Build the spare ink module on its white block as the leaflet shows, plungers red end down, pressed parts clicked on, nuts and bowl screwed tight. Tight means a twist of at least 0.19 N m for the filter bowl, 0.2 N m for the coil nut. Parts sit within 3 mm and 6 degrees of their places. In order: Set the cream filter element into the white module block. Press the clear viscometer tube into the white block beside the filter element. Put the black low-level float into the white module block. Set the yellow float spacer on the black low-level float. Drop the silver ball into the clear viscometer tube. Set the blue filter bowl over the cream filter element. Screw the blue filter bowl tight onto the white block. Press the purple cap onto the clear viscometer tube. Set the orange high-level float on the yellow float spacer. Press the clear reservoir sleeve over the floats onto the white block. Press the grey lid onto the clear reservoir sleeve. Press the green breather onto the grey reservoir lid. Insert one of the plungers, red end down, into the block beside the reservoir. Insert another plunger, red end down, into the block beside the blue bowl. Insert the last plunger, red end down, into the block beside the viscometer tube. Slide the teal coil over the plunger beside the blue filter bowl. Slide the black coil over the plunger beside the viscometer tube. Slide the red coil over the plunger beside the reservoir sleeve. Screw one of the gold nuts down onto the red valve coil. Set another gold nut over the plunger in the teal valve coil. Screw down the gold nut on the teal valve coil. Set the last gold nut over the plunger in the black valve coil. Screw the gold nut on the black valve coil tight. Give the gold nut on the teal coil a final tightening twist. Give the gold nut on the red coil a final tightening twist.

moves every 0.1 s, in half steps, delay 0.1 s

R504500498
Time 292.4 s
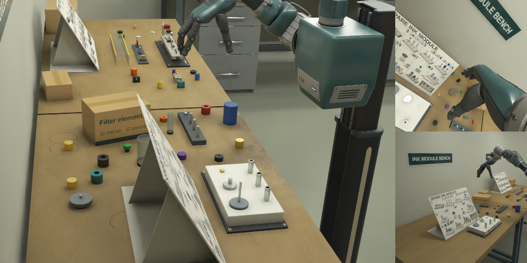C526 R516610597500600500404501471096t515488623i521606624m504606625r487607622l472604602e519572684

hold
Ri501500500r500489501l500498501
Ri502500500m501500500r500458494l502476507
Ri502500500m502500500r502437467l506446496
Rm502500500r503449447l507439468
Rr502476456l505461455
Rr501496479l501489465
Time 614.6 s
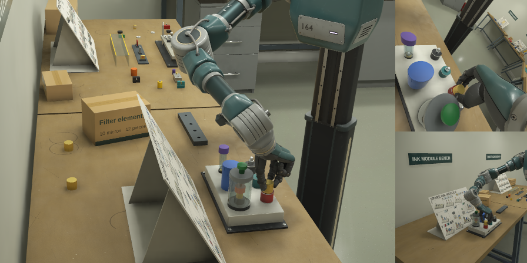C526 R557680558501600500567499574018t515531624i523564625m506564625r490543556l478542551e509613608

R504500500499386503500t500499500i500503500m500503500
R504500500501380502500t499499499i500503500m500503500e553480451
R504500500501380502500m500502500e544492468
R504498500501380502500t500503500i500499500m501497500r500497510l501497509e530504484
R504498503500380500500i500492500m501495500e514514497
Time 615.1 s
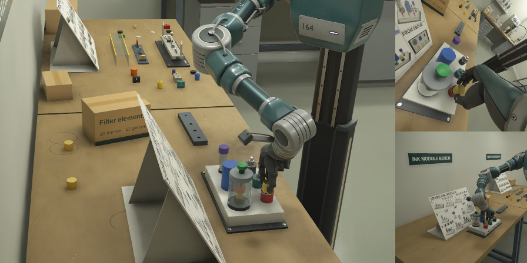C526 R557680558501600500469500595025t514528624i523568625m506568625r490543556l478542551e522609595

R502500504500388500500i500491501e500518509
R501500502499428503500t501504499i500500499m500498499l500500502
Rt502518494i499496497m499493497r500501498l500501498
Rt503529488i498491495m499489494r500500497l501500497
R503500501500500500500i498489497l501500497
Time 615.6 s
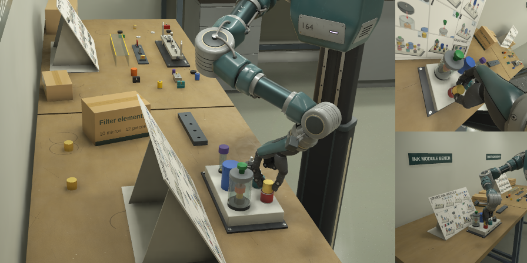C526 R557680558500600500418500557018t516531624i524564624m506564625r490540564l479539559e522610596

R501498502t502527489i498488497m500488495r500500497l501500497
Rt502527489i498488496m500487495r500500497
Ri498487495l500500498
Rt502529487r500500497l500500498
R501498502500514500500m500486494l500500498
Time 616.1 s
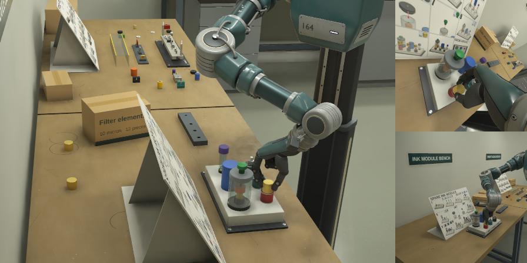C526 R558680558500600500418500557017t515532624i523564624m506564625r491540561l479539555e522610596

R501498502500538500500
R501498502500556500500r499501498l500501498
R501498502500560500500
R501498502500560500500
R501498502500562500500e497506506
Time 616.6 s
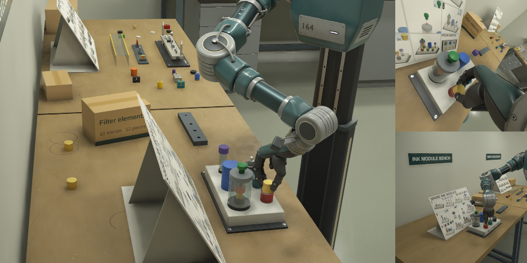C526 R557680558500600501445500584017t514532623i523564624m506564625r490541557l479540552e523614598

R501498502500562500500t504529487r500502499l500501499e490496503
R501498502498562501500e484488504
R502498504497562499500e478478501
R502498504499560498500e473466501
R501498502500560500500e474472502
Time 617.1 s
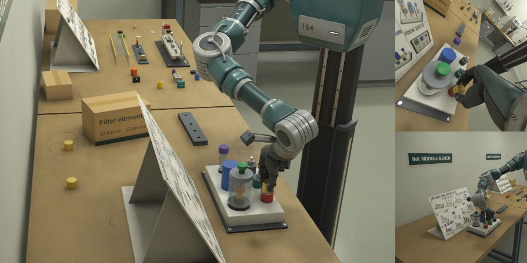C526 R557680558500600500492500600017t515532623i523564624m506564625r490542556l478541551e520612598

R501498502500562500500
R502498504500562500500
R502498504499562498500
R502498504499560498500
R502498504498560501500
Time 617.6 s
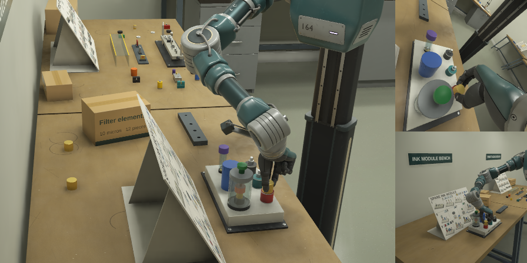C526 R557680558500600501545499589017t514532623i523564624m506564625r490542556l478541551e513611603

R504498503498548501500
R504498503500526500500
hold
hold
R504498503498490501500t503523491i499491497m499489495
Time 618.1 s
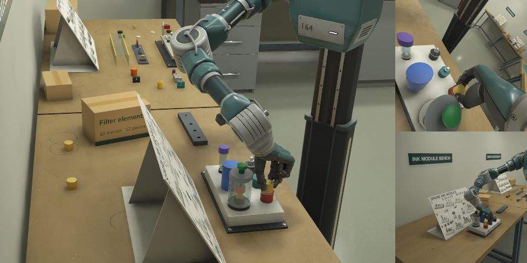C526 R557680558500600501572499569017t514532623i523564624m506564625r490542556l478541551e508613609

R504498503498476501500t501508498i500497499m500496499
R504498503500440500500t500499500i500501500m500501500
R504500500500404500500
R504500500499384503500t499499499i500502500m500502500
R504498500499380503500t499499499i500503500m500502500e553482454
